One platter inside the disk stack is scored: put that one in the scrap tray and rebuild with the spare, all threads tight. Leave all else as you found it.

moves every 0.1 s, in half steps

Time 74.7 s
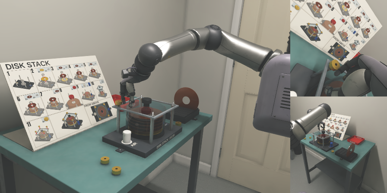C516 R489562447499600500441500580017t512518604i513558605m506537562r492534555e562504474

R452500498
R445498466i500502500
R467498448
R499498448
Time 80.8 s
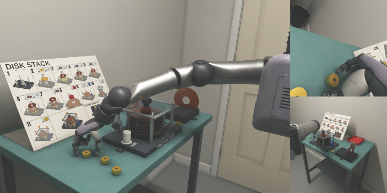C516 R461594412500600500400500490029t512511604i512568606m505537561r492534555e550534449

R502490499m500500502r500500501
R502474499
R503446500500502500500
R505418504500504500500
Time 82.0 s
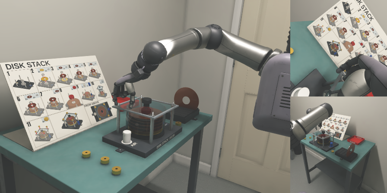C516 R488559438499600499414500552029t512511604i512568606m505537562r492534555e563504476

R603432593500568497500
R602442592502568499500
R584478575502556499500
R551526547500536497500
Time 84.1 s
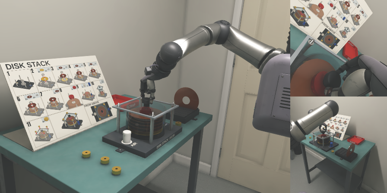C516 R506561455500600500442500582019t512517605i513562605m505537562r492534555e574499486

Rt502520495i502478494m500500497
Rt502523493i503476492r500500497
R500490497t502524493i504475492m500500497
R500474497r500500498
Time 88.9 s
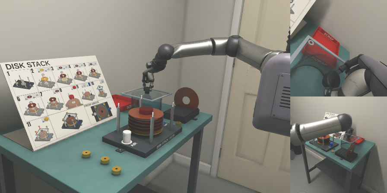C516 R506566520500600500442500582021t513516605i513562606m505538553r491536546e596512506

Rt500496500i500504500
Rt500489500i500511500m500499504r500499504
R500500497t500487500i500514500m500500505
Ri500511500m500500506r501499504
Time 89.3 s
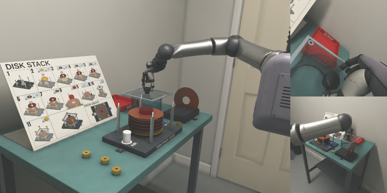C516 R506566520500600500442500582037t513506605i513574606m505537556r491535550e596512506

Rm500500505r501499505
R500496497m500500504
R500482497m500499503r500499504
R499466496
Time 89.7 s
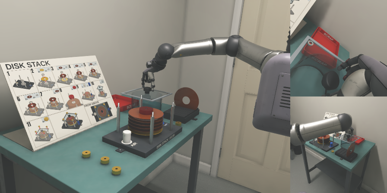C516 R506564520500600500442500582042t513502605i513577606m505537561r492534554e596512506

R500444490500498500500m500500501
R501434477500496500500m500500501
R500448436500488500500
R499474394500478500500
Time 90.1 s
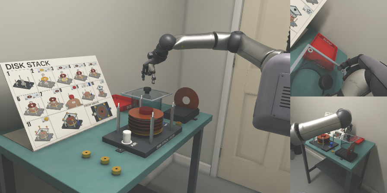C516 R506555513499600500439500579042t513502605i513577606m505537562r492534555e597508505

R497492361500472500500
R497498351500470500500e483490490
R498500348500470500500
R499502350500470500500
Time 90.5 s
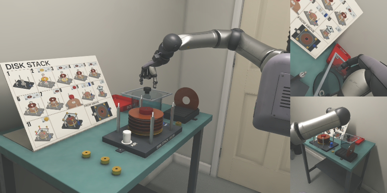C516 R506555487499600500425499567042t513502605i513577606m505537562r492534555e594505503

R497500351500468500500
R498502352499468498500
R499516360499470498500
R498532375500474500500e445506469
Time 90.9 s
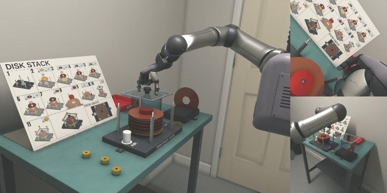C516 R506557462500600500414500551042t513502605i513577606m505537562r492534555e587502498

R497554415500484500500
R499568458500492500500
R501564487
R502548499
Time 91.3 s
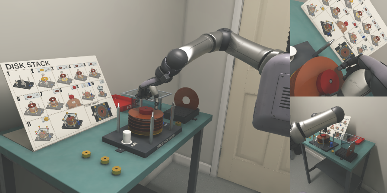C516 R506567454500600500412500547042t513502605i513577606m505537562r492534555e580506495

R502526499
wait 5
R500500500
hold
hold
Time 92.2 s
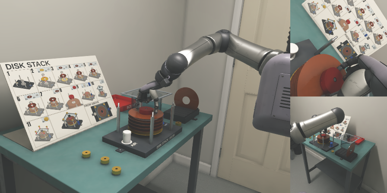C516 R506570454500600500412500547042t513502605i513577606m505537562r492534555e580507496

R512500459
R527500425
R556498427
R577498466i500495500
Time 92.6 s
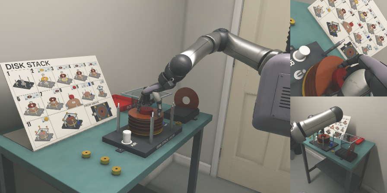C516 R509570446500600500412500547045t513502605i514582605m505537562r492534555e577506493

R575498527i499493500e557498540
R554498574i497490501e573512553
R503500589i494495500
R451502568i495505500
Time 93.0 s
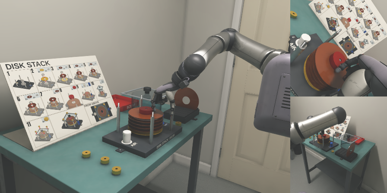C516 R519569453499600500411499546037t513502605i514567606m505537562r492534555e587506500

R422502508i496509499
R423502450i498511499
R469500414i500508499
R522498415i502499500
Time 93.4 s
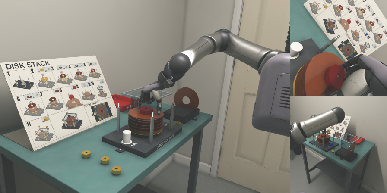C516 R508570450500600500412500547045t513502605i509583604m505537562r492534555e578506494

R568496460i502495501e513494508
R583496516i502491502
R557498567i499490502
R514500594i495492501
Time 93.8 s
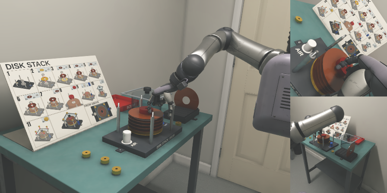C516 R519569447499600500411499545039t513502605i517571606m505537562r492534555e583505497

R459502572i496503500
R421502523i496508499
R423502460i497510499
R453500416i500509499e430502452
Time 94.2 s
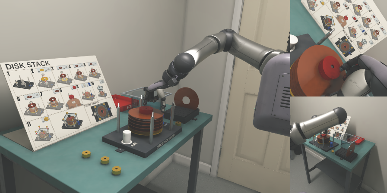C516 R510570456500600500412500548042t513502605i510578605m505537562r492534555e582506497

R512498415i501501500
R561498445i502496501
R580496508i502493502
R568498559i499490502
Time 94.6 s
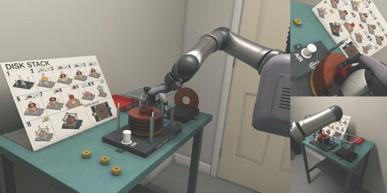C516 R515569444499600500411499545045t513502605i517583605m505537562r492534555e579505494

R521500589i495491501
R469502587i494501499
R428502533i497507499e477512492
R418502473i498510499e441508467
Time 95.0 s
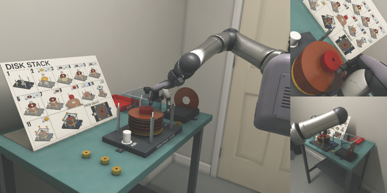C516 R515569457499600500412499547038t513502605i511569606m505537562r492534555e586506499

R450500425i500509499e432502455
R499498407i502502500
R553496441i503497501
R583496491i502493502
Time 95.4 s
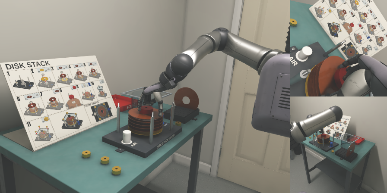C516 R511569444500600501412499547046t513502605i513585604m505537562r492534555e577505493

R568498549i500491502
R534500587i495490501
R478502585
R432502550i496506499e489514498
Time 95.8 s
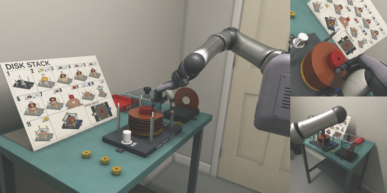C516 R519569454499600500411499546037t513502605i513567606m505537562r492534555e587505500

R418502483i498509499e447508472
R436500430i499510499e428502453
R491500410i501505499e446496460
R544498425i502498501
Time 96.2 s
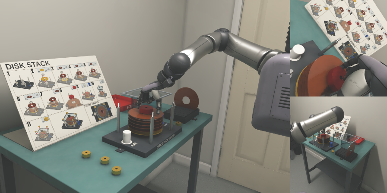C516 R508569448500600500412500547045t513502605i510583604m505537562r492534555e577506493

R577496483i502494501
R578498539i501490502
R537500582i498492501
R487500591
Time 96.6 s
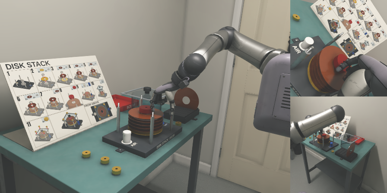C516 R520569450499600501411499546038t513502605i514569606m505537562r492534555e585505498

R432502552499502498500i497506500
R403502507i498509499e451512474
R421500481i499506499
R460498482
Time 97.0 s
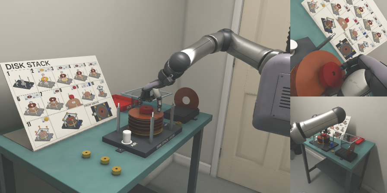C516 R507569455500600500412500547042t513502605i511577605m505537562r492534555e581506496

Ri501501500
Ri502499501
hold
Rt500503500i501495500
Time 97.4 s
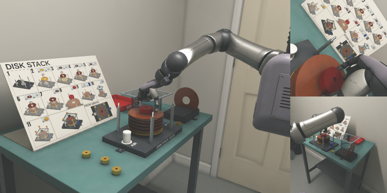C516 R506569455500600500412500547042t513502605i513577606m505537562r492534555e580507496

Rt500504500i500496500
Ri500496500
Rt500503500i500495500
Rt500503500
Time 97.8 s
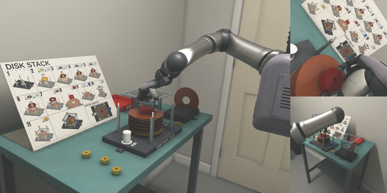C516 R506569455500600500412500547036t513506605i513572606m505537562r492534555e580507496

Rt500503500i500496500
Rt500503500i500501500
Rt500503500i500501500
Rt500504500
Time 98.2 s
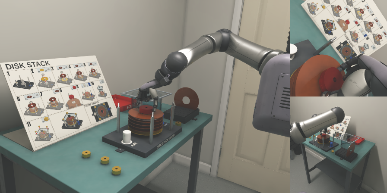C516 R506569455500600500412500547032t513509605i513571605m505537562r492534555e580507496

Rt500504500
Rt500504500
Rt500505500i500494500
Rt501511499i501487499m500500497r500500498
Rt501517497i501482498
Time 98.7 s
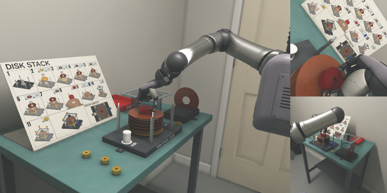C516 R506569455500600500412500547029t513511605i513569605m505537562r492534555e580507496

R499498498500498500500r500500497
R500498497500486500500t501519496i502482497m500500497
R499496498500470500500t501518497r500500498
R502496499500450500500m500500497r500500498
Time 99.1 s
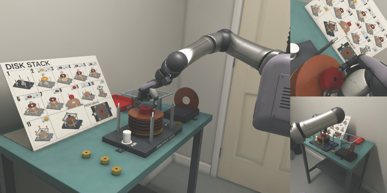C516 R506569455500600500408500540028t512512604i513568605m505537558r492534552e581507497

R500496497500432500500m500500497r500500498
R500498497500422500500
R499498498501422502500t502518497m500500498r500500498e535522527
R499498498501434502500
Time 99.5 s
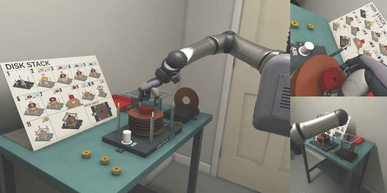C516 R506569455500600500400500497028t512512604i513568605m505537555r492534550e587509501

R499496498501448502500m500501498r500501498
R500484497500468500500
R500468500500488500500
R497452502500508500500
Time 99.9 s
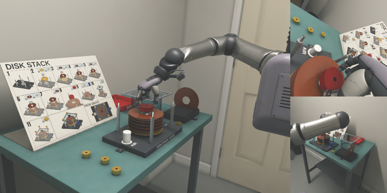C516 R505566455500600500403500474028t512512604i513568605m505538553r492535548e590510503

R491444512500524500500t503518497r500501499
R479456523500544500500
R470474534500560500500
R465490540500572500500
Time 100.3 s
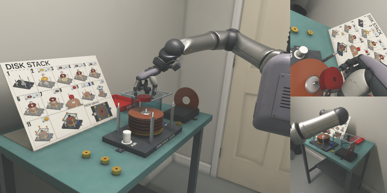C516 R503559458500600500400500491028t513512605i513568605m505538553r492536547e589505501

R464494542500574500500
R465494543500576500500
R466492542500576500500e456490468
R466492542502576499500
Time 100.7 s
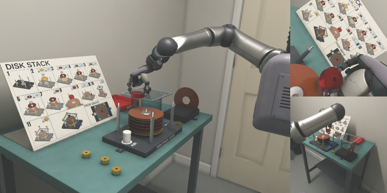C516 R496558467500600499409501542028t513512605i513568605m505538553r492536547e583502495

R466492542503576500500
R465494543503576500500
R465494543501576502500
R466494542500574500500
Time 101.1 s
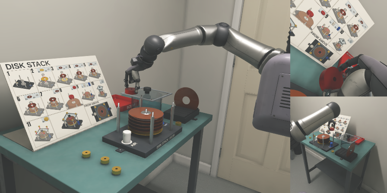C516 R490557475500600500438500578028t513512605i513568605m505538553r492536547e573501488

R466496542500574500500
R465508540500574500500
R467530539503572500500
R475572531503556500500
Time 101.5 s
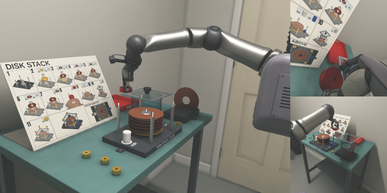C516 R483559482500600499479501598028t513512605i513568605m505538553r492536547e563506477

R484608522501538502500
R493632510
R498634504
R502614499
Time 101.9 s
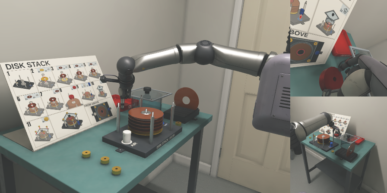C516 R481580485500600500496500600028t513512605i513568605m505538553r492536547e556520472

R503588498500500500500
R500558497
R500536497
R502516499
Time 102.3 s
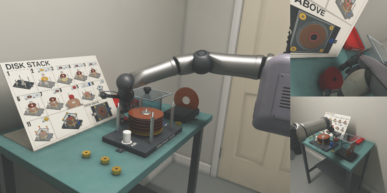C516 R481593485500600499496501600028t513512605i513568605m505538553r492536547e555527470

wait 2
R502498499
hold
Rt500514498i500487498
Rt500505500i500496500
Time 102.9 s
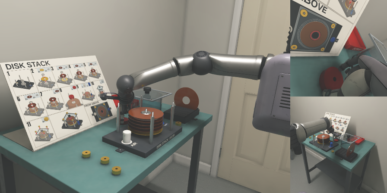C516 R481594485500600500496500600028t513512605i513568605m505538553r492536547e555528470

Rt500499500i500501500
Rt500498500i501502500
Rt500497500i500503500
Rt500496500i500504500
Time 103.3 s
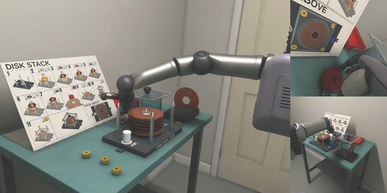C516 R481594485500600500496500600032t513509605i513571605m505538553r492536547e555527470

Rt500491500i500508500m500499504r500499504
Ri500506500m500499506r500498505
Rm500499506r500499506
Rm500500505r500499505
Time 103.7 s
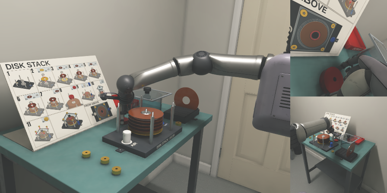C516 R481594485500600500496500600043t513501605i513578605m505536558r492534552e555528470

R500496497m500500504
R500484497r500500502
R500470497t499501500
R502460499
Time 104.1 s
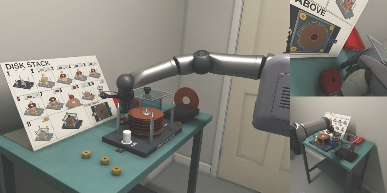C516 R481593485500600500496500600044t513500605i513578605m505536562r492534555e555526470

R502458499
R502470499
hold
R502494499
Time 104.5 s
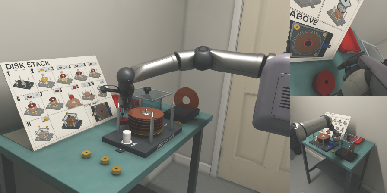C516 R481587485500600500496500600043t512501605i513578605m505536562r492534555e556523471

hold
hold
hold
Rt500499500i500502500m500500504
Rt500495500i503506500m499504519
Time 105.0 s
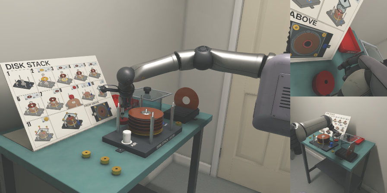C516 R481586485500600500496500600044t512500605i513579605m505536564r492534555e556523471

Rt500491499i505509499m499519535
Rt500490499i506509499m500546538
Rm501549525
Rm501534508
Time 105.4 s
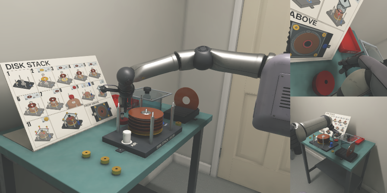C516 R481586485500600500496500600080t512490603i519589604m505580606r492534555e556523471

Rm501517500
Rm500506499
hold
R500496497t500508501i500496501m500496500
R500482497t500516501i500488501m500488500
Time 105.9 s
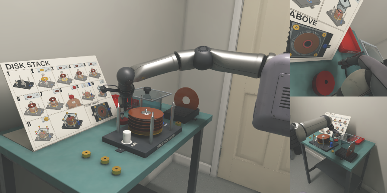C516 R481586485500600500496500600080t512491604i519588605m505589605r492534555e556523471

R500460497i500487501m500488500
R502424499t500512500i501489500m500488500
R503394498501502502500t500512500i501490500m500488500
R512372489499512506500t500514500i500489500m500488500
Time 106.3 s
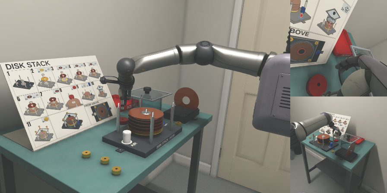C516 R481575485500600500496500600052t512508604i520573606m505574605r492534555e557517472

R522370479494526512500t500515500i500489500m500488500
R535400467490544520500t500512500i500489500m500488500
R547440456486558525500t500510500i500487500m500488500
R555476450484566529500t500503500i500489500m500489500
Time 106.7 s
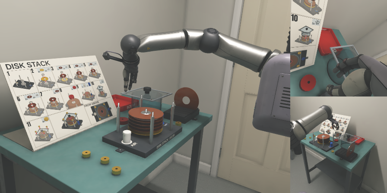C516 R486557480488599496519506598023t512524605i520559606m505559605r492534555e561506474

R555492447484570532500t500503500m500495500e528486534
R556500444484570532500t501501499i500497499
R556502444484570532500t501508498i499496499m500497499r500500499
R556502444482570530500t500502499i500498499m500498499r500500501
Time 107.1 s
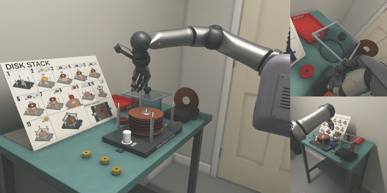C516 R495556471467594496554523581012t513527604i520552605m505553605r492534555e566504480

R556500444482572530500t501507498i499496499m500495498r500500499
R555500443482572530500t501511496i499494498m500494497r500500497
R555502443484572532500t501512496i499494498m500494498r500500497
R552502442484570532500t499494502i501504501m500503502r500500501
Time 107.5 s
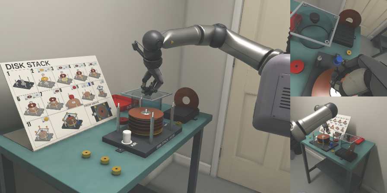C516 R504556462449586505576543548000t514537601i519546603m505547602r492534553e571502485

R553502444484570532500
R552500442484570532500
R552500442484572532500
R551502441481572531500e513496511
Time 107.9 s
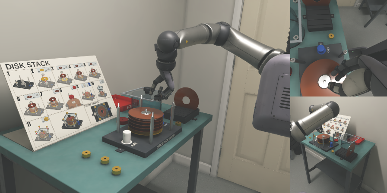C516 R513556452438575521578562509011t512528604i520552605m505551605r492534555e574500488

R551502441481570531500
R549506442482570530500
R545516447484568529500
R525550467488552524500
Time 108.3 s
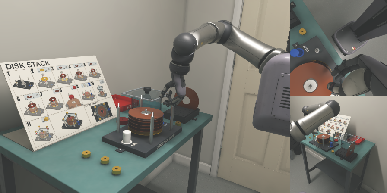C516 R522557443437567541560574471011t512527604i520552605m505552605r492534555e576498488

R503584488492532513500
R488586507496514505500
R481564511
R485532511
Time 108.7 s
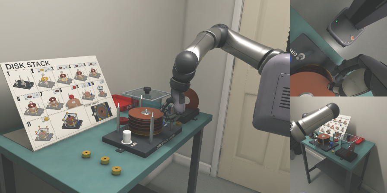C516 R521570443440564547551577461011t512527604i520552605m505552605r492534555e573503488

hold
hold
hold
R497498500
